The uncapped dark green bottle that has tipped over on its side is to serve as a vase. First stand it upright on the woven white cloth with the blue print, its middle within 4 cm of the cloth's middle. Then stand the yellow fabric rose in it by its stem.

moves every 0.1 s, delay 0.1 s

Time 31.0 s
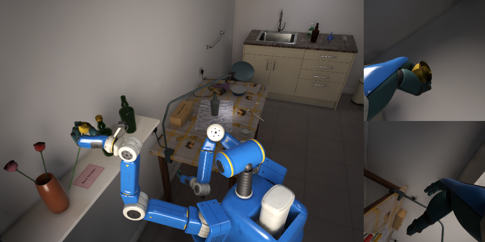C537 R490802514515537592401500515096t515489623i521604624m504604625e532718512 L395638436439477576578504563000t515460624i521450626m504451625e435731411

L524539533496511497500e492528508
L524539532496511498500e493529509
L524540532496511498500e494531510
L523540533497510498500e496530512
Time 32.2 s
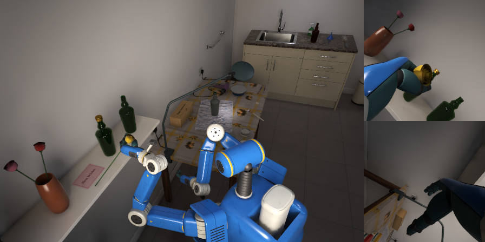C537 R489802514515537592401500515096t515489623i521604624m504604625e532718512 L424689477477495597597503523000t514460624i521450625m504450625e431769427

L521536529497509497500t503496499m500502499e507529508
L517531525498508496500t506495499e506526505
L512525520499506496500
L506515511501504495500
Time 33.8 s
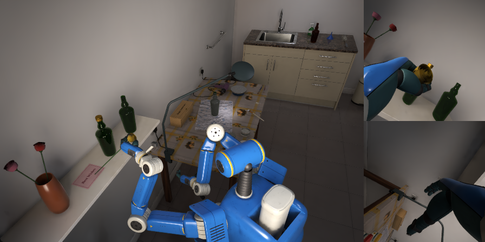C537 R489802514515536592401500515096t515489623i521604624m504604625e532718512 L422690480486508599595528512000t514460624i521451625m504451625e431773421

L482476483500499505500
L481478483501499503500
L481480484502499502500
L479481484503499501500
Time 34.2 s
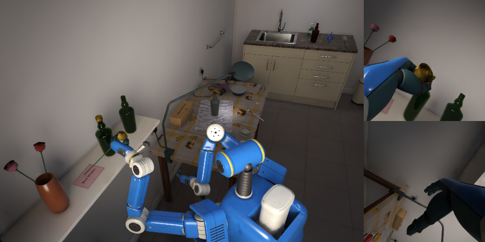C537 R489802514515536592401500515096t515489623i521604624m504604625e532718512 L414682473484506599593533513000t514460624i521451625m504451625e429769418

L478483485504499500500
L476485486505499499500
L474487487505499498500e499499494
L472489487506499497500
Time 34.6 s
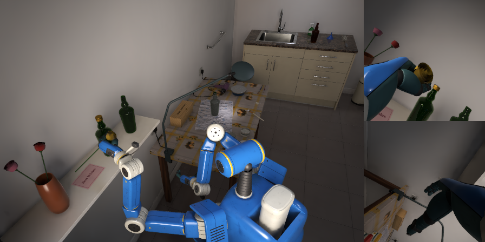C537 R489802514515536592401500515096t515489623i521604624m504604625e532718512 L403675467483501599594532515000t514460624i521451625m504451625e429766416

L472491488507499496500
L472492490507499495500
L472494491507500494500
L476495493507500494500
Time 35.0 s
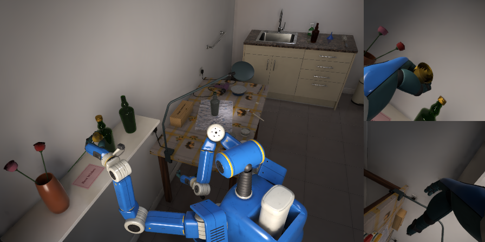C537 R489802514515536592401500515096t515489623i521604624m504604625e532718512 L391672463482493598595524519000t514460624i521451625m504451625e429765415

L482497495505500495500
L491498498503499497500
L499498499
hold
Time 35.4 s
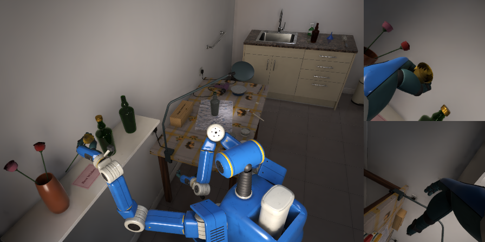C537 R489802514515536592401500515096t515489623i521604624m504604625e532718512 L383671461482488598597517520000t514460624i521451625m504451625e429764416

hold
hold
L508495504499502499500
L515492509499503497500
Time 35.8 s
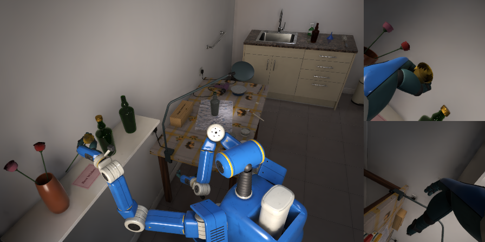C537 R489802514515536592401500515096t515489623i521604624m504604625e532718512 L384671461482488598597517520000t514460624i521451625m504451625e429764416

L525488515498505495500
L532484520497507493500
L537482523496508492500
L539481524496509491500
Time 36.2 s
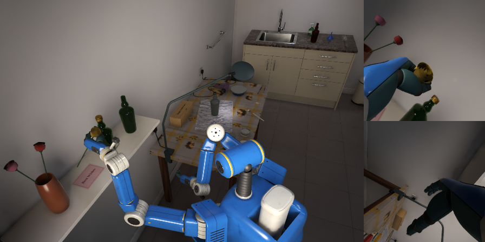C537 R489802514515536592401500516096t515489623i521604624m504604625e532718512 L394667468489493599599509512000t514460624i521451625m504451625e430758420

L540481525496509491500
L540481526496509490500
L540481526496509491500
L540481525496509491500
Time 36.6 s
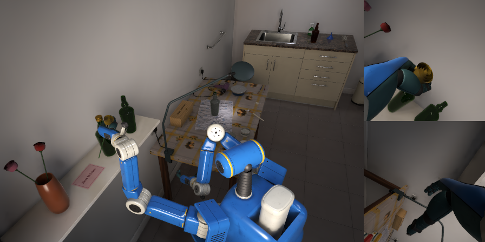C537 R489802514515536592401500516096t515489623i521604624m504604625e532718512 L410660478501499600600496499000t514460624i521451625m504451625e434745427

L540483525496509491500
L540486525496509491500
L541495526496508492500
L541505525497507493500e507496515
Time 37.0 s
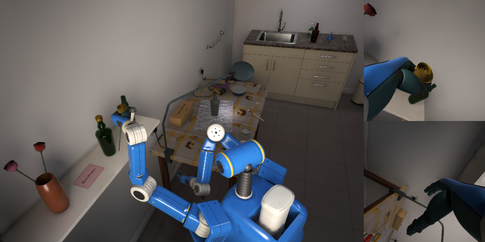C537 R490802514515536592401500516096t515489623i521604624m504604625e532718512 L426655488514504599598483487000t514460624i521451625m504451625e440733435

L536519522498506494500e497510506
L530530518498505496500e487521491
L524538513499503498500e482527481
L522542510e482528476
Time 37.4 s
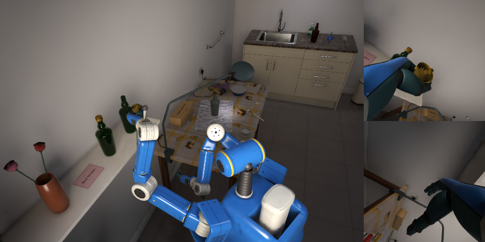C537 R490802515515537592401500515096t515489623i521604624m504604625e532718512 L441664497521506598595475481000t514460624i521451625m504451625e440735438

L522544510e485531482
L522544511499502500500
L521542511
L520541511
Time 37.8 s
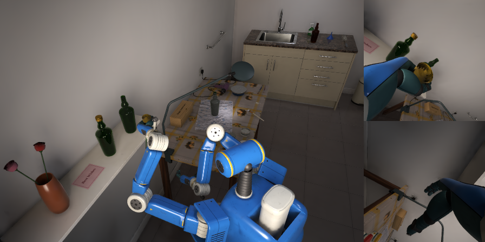C537 R489802514515536592401500515096t515489623i521604624m504604625e532718512 L449682501523506597595475480000t514460624i521451625m504451625e434747431

L518536509499501499500
L516530507
L514524505
L511517504
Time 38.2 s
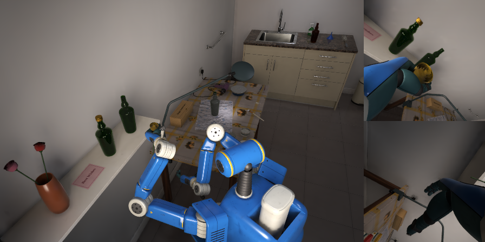C537 R489802514515537592401500515096t515489623i521604624m504604625e532718512 L455697505523506597594474479000t514460624i521451625m504451625e433758433

L507509503
L503503501
hold
hold
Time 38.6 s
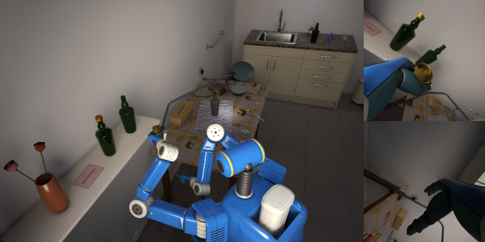C537 R489802515515537592401500515096t515489623i521604624m504604625e532718512 L457701506524506597594474479000t514460624i521451625m504451625e433762433

hold
hold
B499496500
L502498500 B499492501
B498487502
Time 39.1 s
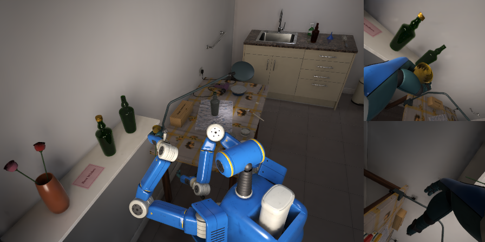C537 R490802515515536592401501515096t515489623i521604624m504604625e532718512 L457701505524506597594473479000t514460624i521451625m504451625e434762433

B498483502
B497479502
B496475503
B495471503
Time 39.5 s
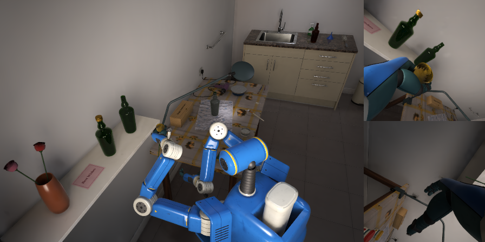C537 R495802518514536592401501515096t515489623i521604624m504604625e538718516 L462701509523506597594474479000t514460624i521451625m504451625e439762437

B495467504
B495463504
B494459504
B493456505
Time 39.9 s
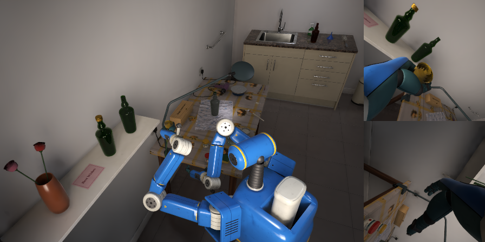C537 R506802525513536592401501514096t515489623i521604624m504604625e548718523 L473701515522506597594473480000t514460624i521451625m504451625e451762443

B493452505
B492449505
B492446506
B492443507
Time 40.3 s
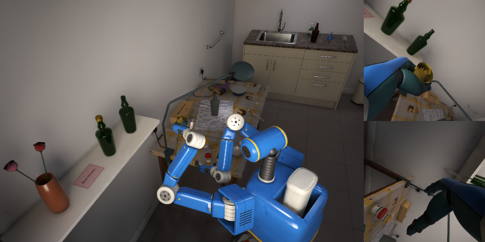C537 R522802535512536592401501512096t515489623i521604624m504604625e564718534 L489701525521506598595474482000t514460624i521451625m504451625e468762452

B491440507
B491438507
B490436507
B490433507
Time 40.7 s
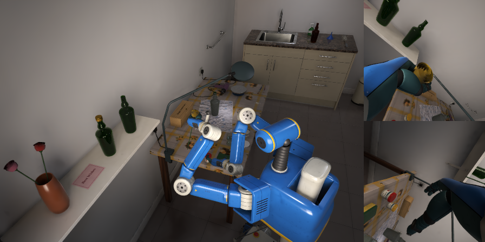C537 R541802548510537593401500510096t515489623i521604624m504604625e584718548 L509701538519506598595474484000t514460624i521451625m504451625e489762464

B490431507
B490429508
B489427508
B489427508
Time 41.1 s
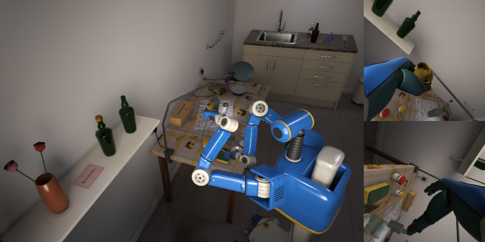C537 R563802564508536593400501508096t515489623i521604624m504604625e606718565 L531701553516506598595473486000t514460624i521451625m504451625e513762479

B489425508
B489425508
B489424508
B489425508
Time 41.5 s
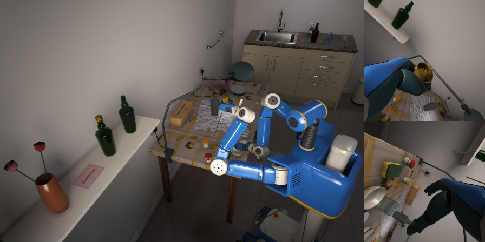C537 R587802582505536593400500506096t515489623i521604624m504604625e630718584 L556701570514506599596474488000t514460624i521451625m504451625e539762496

B489424509
B489425508
B489425508
B489426508
